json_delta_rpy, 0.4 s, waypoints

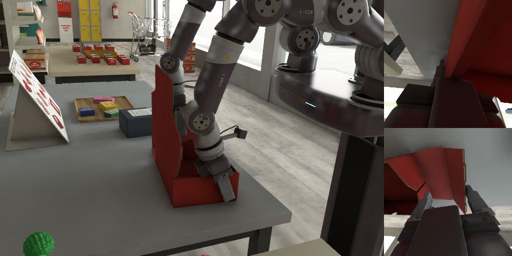R 439 -214 70, -10 16 -98, 3 -99 -17, 84. L 382 121 24, -37 -2 -93, 3 -100 0, 17. Base. Camera 659 834 472, -23 -91 -34, -97 23 4

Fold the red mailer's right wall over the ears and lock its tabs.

{"right": {"position": {"x": 1.0, "y": -1.3, "z": 0.1}, "rotation": {"roll": -0.6, "pitch": 0.0, "yaw": 0.4}}, "left": {"position": {"x": -3.1, "y": -0.1, "z": -6.4}, "rotation": {"roll": 0.1, "pitch": 2.6, "yaw": -0.4}}}
